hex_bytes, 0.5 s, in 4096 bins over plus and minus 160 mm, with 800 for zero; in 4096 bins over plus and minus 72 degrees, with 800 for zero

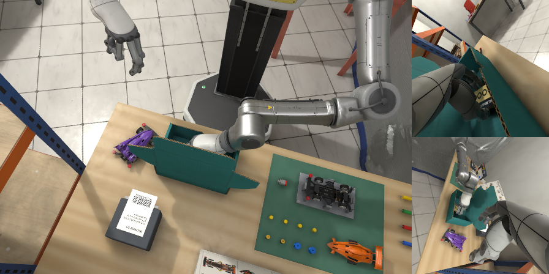R -172 600 496, -16 96 -23, 72 -4 -70, 79, tips 11 3 134, 26 99 136, 6 98 135, -11 43 72. L 38 886 333, -13 96 -25, 96 6 -27, 55, tips 13 -15 134, 25 -87 135, 7 -86 135, -11 -44 68. Base. Camera 1747, 6 90 42, 100 -7 0

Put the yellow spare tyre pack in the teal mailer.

7A1996D388157D37C73B680080080080080080080080080080080080064E94836783C8308B37C68028598058008498017F47BF80A80080D82E800800800
